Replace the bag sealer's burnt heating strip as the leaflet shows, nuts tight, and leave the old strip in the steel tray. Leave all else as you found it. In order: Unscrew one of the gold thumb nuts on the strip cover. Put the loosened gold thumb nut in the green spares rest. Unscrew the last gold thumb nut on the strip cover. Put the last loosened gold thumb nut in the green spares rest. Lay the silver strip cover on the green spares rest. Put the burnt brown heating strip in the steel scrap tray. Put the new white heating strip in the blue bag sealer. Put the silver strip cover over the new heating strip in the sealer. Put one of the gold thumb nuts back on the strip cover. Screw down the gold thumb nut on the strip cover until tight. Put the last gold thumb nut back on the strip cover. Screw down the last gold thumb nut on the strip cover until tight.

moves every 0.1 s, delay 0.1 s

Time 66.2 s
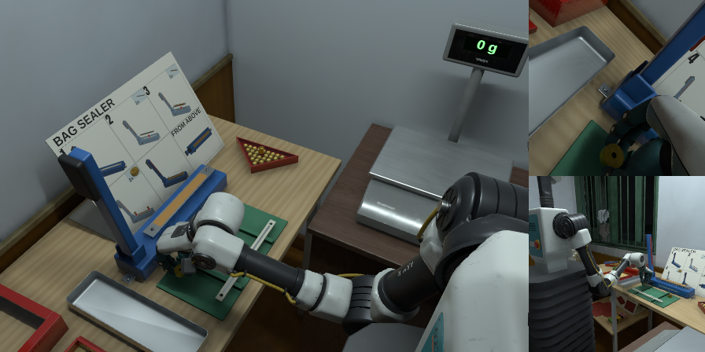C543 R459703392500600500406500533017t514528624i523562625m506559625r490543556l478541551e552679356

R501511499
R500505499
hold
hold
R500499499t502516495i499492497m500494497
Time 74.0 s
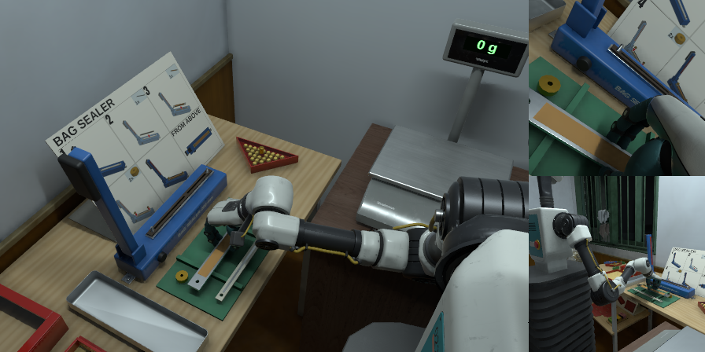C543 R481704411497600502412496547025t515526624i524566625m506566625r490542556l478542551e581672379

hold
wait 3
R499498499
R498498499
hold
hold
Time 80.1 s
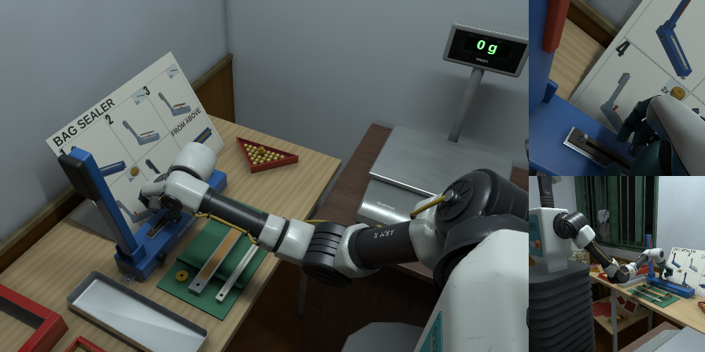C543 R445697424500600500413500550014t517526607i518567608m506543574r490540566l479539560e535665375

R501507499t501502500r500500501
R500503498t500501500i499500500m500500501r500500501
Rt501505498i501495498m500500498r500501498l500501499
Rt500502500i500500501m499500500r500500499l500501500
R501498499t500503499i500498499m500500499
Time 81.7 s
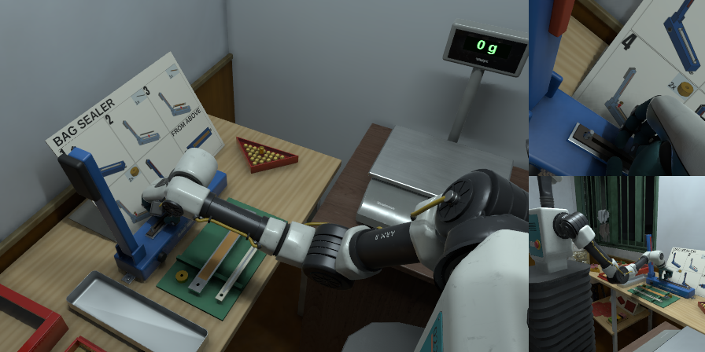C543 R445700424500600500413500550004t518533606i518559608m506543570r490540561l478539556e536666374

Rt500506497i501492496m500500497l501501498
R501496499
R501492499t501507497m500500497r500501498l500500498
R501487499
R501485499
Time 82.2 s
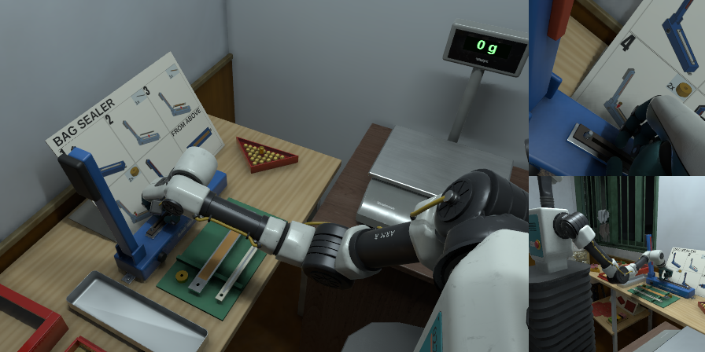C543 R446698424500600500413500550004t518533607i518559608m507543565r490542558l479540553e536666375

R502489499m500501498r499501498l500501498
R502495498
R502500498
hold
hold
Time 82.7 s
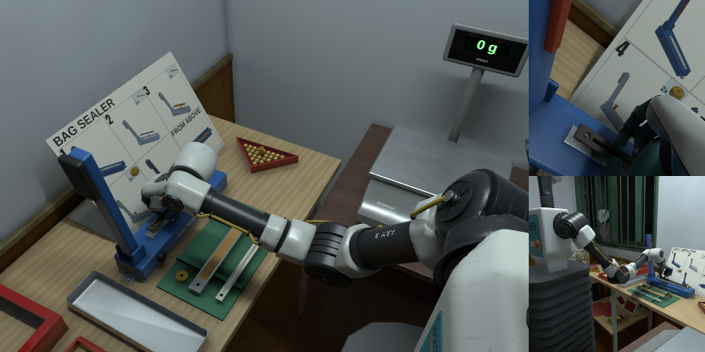C543 R446696424500600500413500550004t518533607i518559608m507544563r490543556l478541551e536666375

hold
R502497498
R502495498
R502497498
R502500499
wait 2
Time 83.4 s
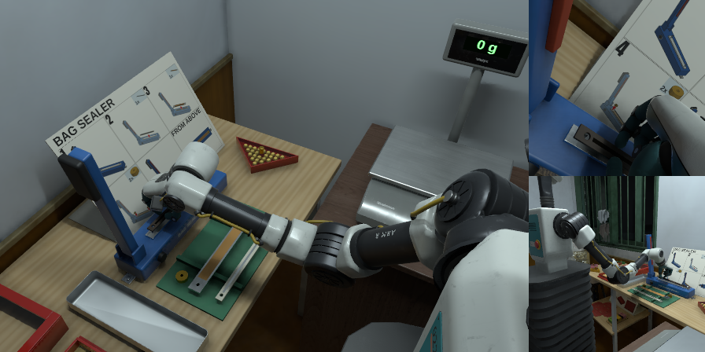C543 R446696424500600500413500550004t517533607i518559608m507544563r490543556l478541551e536666375

hold
Rt501504498i501496498
Rt500500501i500499500
Rt500498500i500502500
Rt500495501i499505500
Rt500492501i499509500m500499503r500499502l500499501
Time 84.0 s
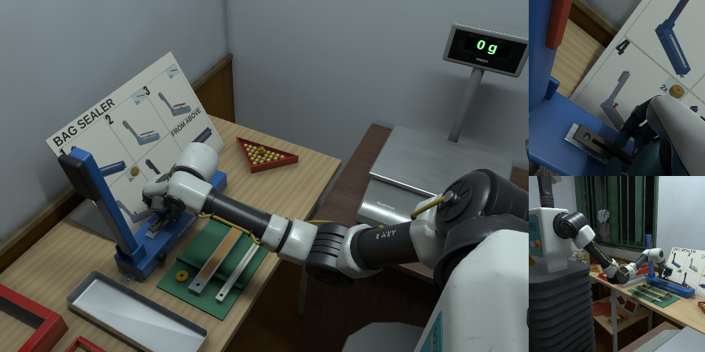C543 R447696424500600500413500550006t517531607i518560608m507544563r490543556l478541551e537666375

Rt500496500m500499506r501497503l501497503
Rt500499499i500503500m500499508r500498506l501498505
Rm500500506r500499504
Rm500501505r500500503l500500502
Rr500500502l500500502
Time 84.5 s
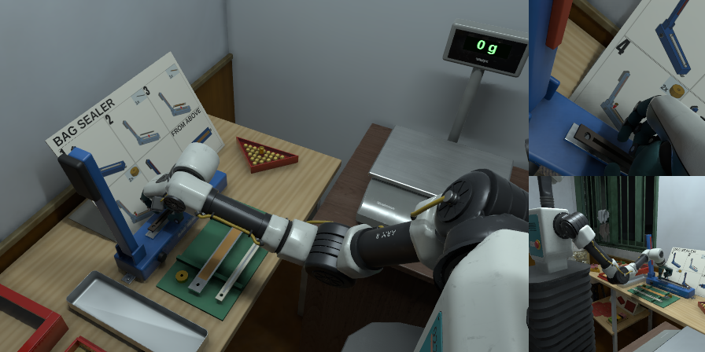C543 R447696424500600500413500550014t518526607i517568608m507543572r490540562l479539556e537666375

R502493501r500500502
R504485505500499501500r500500502l501500502
R509480516498499503500r500500502
R517482530496498505500r500500502l500500502
R521486537495498506500
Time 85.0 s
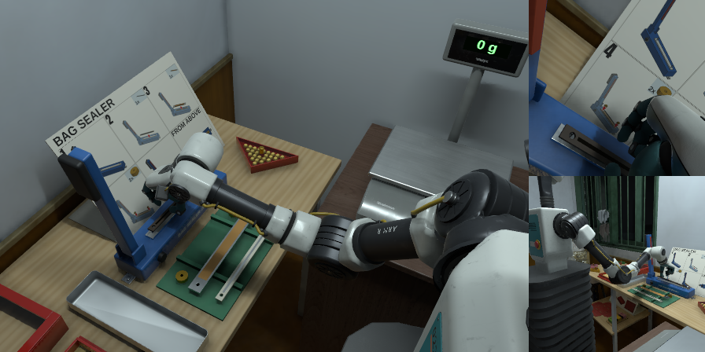C543 R449691428498600498413499549014t518526607i517568608m507544574r490540565l479539558e538665379

R519489532495498505500
R512492519497499504500
R505495507
hold
hold
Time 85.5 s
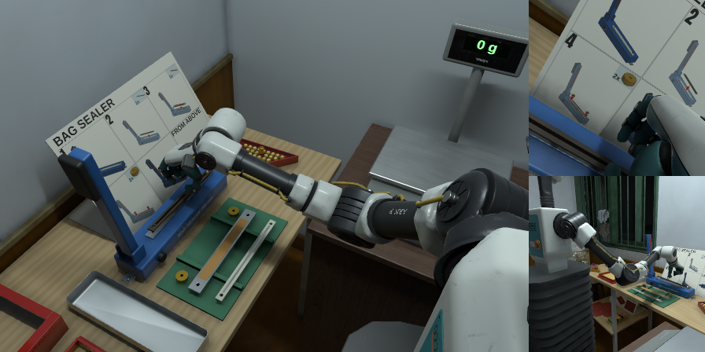C543 R455688439491599493412496547014t518526607i517568608m507544574r490540566l478539560e548659392

hold
hold
Rt500497504i499504506m499500505
Rt500488513i500516514m499503522
Rt501474516i503529515m498525542
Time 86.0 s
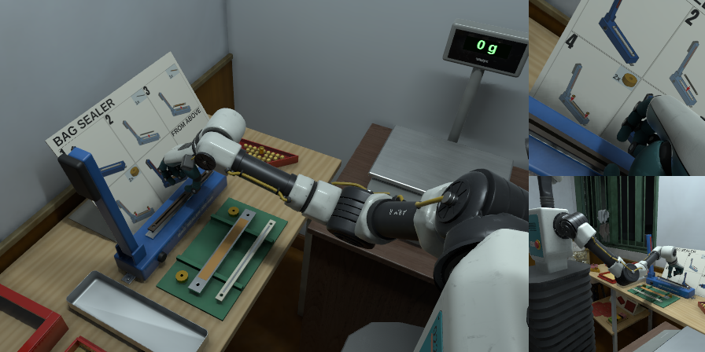C543 R454688439491599493412496547018t518524610i517571613m506543578r490540566l478539560e548659392

Rt499469511i506530508m500549542
Rt499475503i505516502m500549526
Rt497488499i504507499m502534506
Rt498495499i502503499m501519500
hold
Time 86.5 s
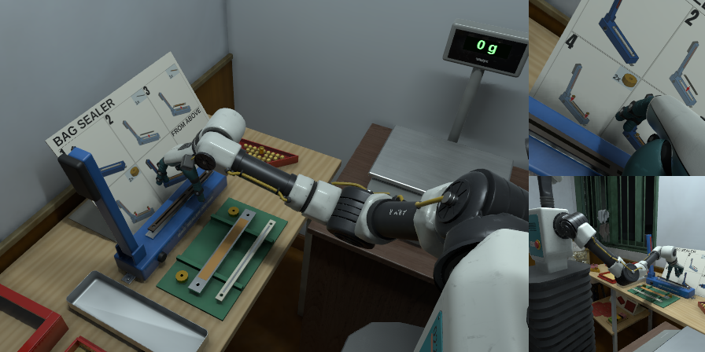C543 R454688439491599493412496547096t516489623i523604625m506600625r490540566l478539560e548659392

Rt500506501i500497501m500495500
R501499499t500512501i500483501m500488500
R501501499t500515501i500484501m500488500
R501503499t500513500i500489500m500488500
R500504499t500512500i500488500m500488500
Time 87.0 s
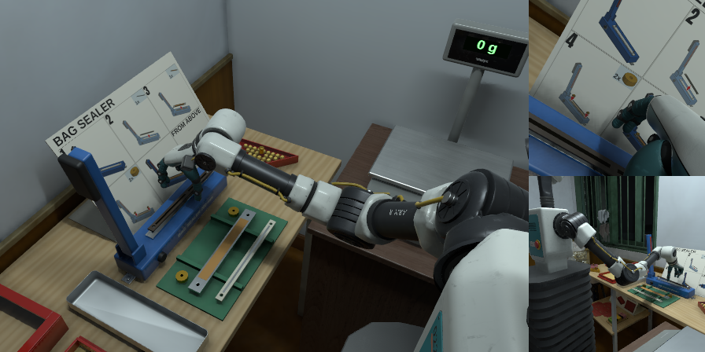C543 R454689439491599493412496547075t515502624i524590625m506593625r490540566l478539560e548659392

R500503499t500513500i500488500m500488500
R501503499499500500500t500512500i500489500m500488500
R501504499t500510500i500489500m500488500
R501507499t500509500i500495500m500494500
R501508499t500502500i500495500m501495500
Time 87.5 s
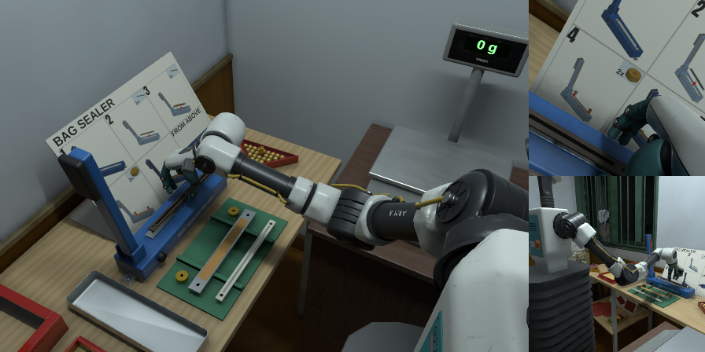C543 R454692439491599492412496547038t515520624i524572626m506573625r490540566l478539560e548660391

R501508499t500503500i500498500
Rt500503499i500497499
R501501498t500502500i500499500m500499500
Rt500504499i500498499m499497499
Rt500500501i500501500m499500500
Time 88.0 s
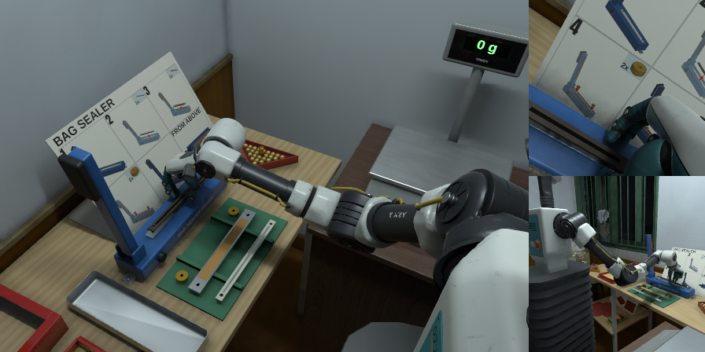C543 R454695439491599492412496547030t515524624i524568625m507570625r490540566l478539560e548661390

Rt500499500
Rt500503501i500497501m500496501
Rt500505500
Rt500505500i500495500m500495500
Rt500505500i500494500m500494500
Rt500505500i500494500m500494500
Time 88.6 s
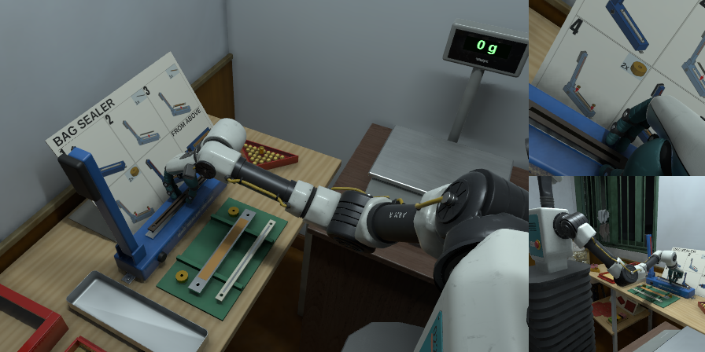C543 R454695439491599492412496547019t515530625i524564626m506564626r490540566l478539560e548661390

R500498499t500505500i500494500m500494500
Rt500501500i500494500m500499500
Rt500506498i500497499m500497498
Rt501514496i499495498m500494497r500501498l501501498
Rt502520493i498493496m500492496r500500497
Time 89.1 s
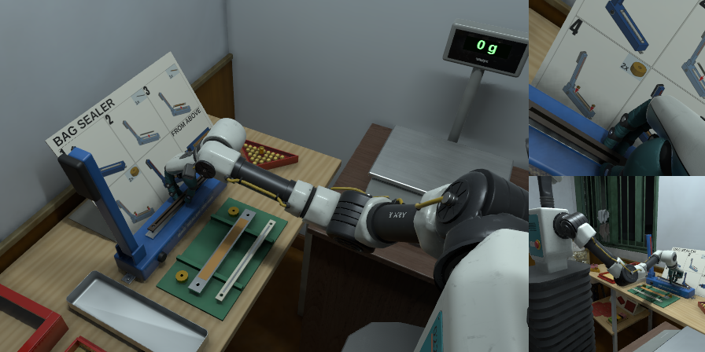C543 R454695439491599492412496547013t515531625i524559626m506560626r490540566l478539560e547661390

Ri498492497r500500497l501500497
Ri498491497m499491496r500500497l501500497
Rr500500497
Rr500500497l500500498
Rr500500497l500500498
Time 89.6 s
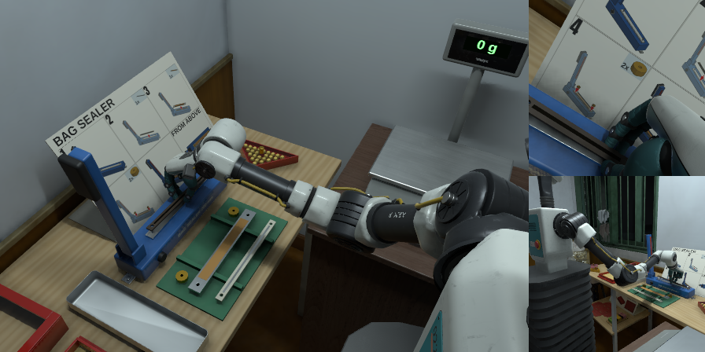C543 R454695439491599492412496547011t516534624i523559626m506559625r490540561l479540555e548661390

hold
R501496499i499490496r500501497l500501498
R501494499
R501490499
R501488499t501518494i498491497m500491496r499501499l500501499
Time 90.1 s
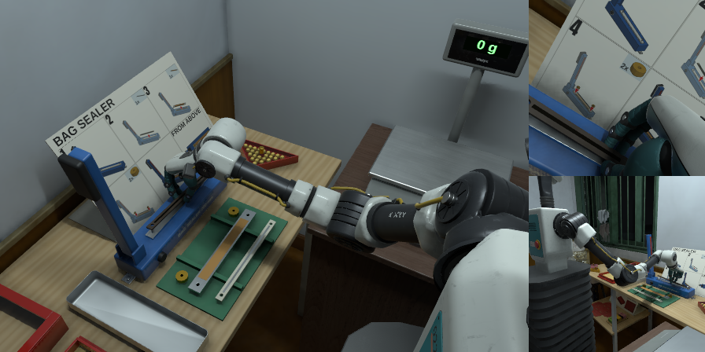C543 R454694439491599492412496547011t515533624i524559625m506559625r490541557l479540552e548660390

R501486499
R501486499
R501485499r500502499
R501486499
R500490499
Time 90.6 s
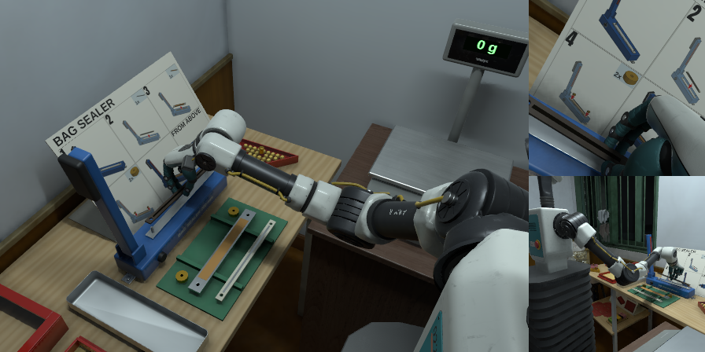C543 R454689439491599492412496547011t515533624i523559625m506559625r490542556l478541551e548659392

hold
hold
hold
R505494492501497499500
R510490485502494499500
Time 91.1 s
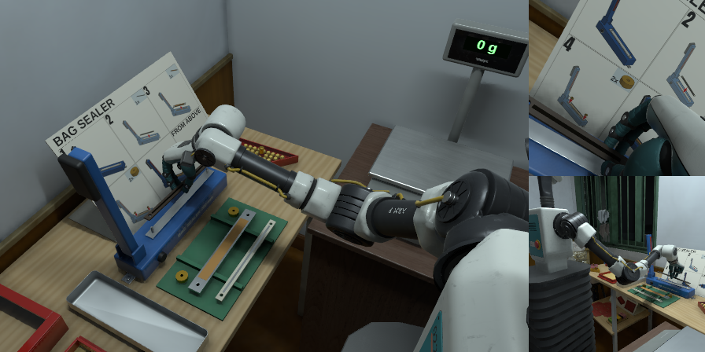C543 R454687439491599492412496547011t515533624i523559625m506559625r490543556l478541551e547659393

R518491473503488499500
R525497463503484498500
R529501456503481497500
R530501453503480497500
R526501453503480498500
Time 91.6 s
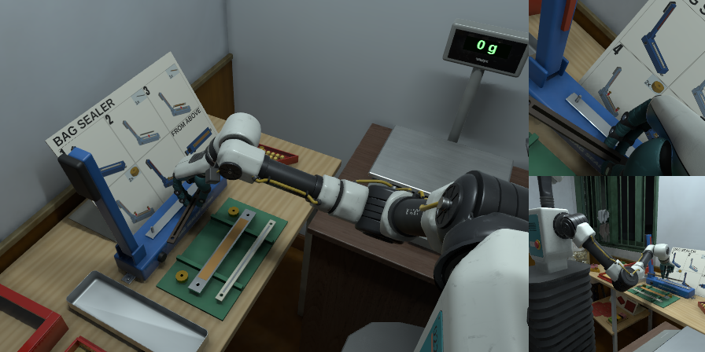C543 R465685424496600496403497525011t515533624i523559625m506559625r490543556l478541551e561660395

R522501451503479498500
R513501452503479499500
R505501451503479500500
R495502450502479501500
R489502451501479501500
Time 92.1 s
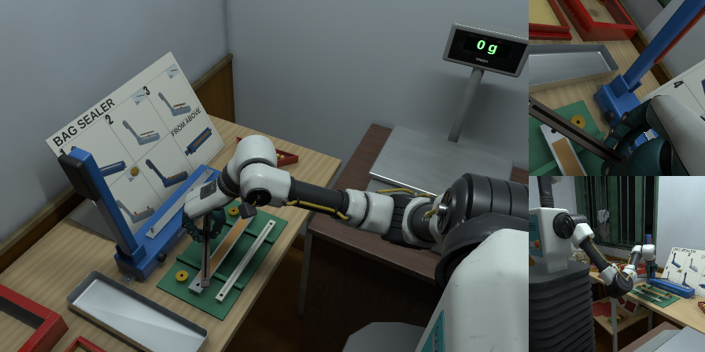C543 R473686401498600502401498489011t515533624i523559625m506559625r490543556l478541551e573663393

R484501450501479502500
R481500450501479502500
R480500450501479502500
R481500452501479502500
R482501456501480502500
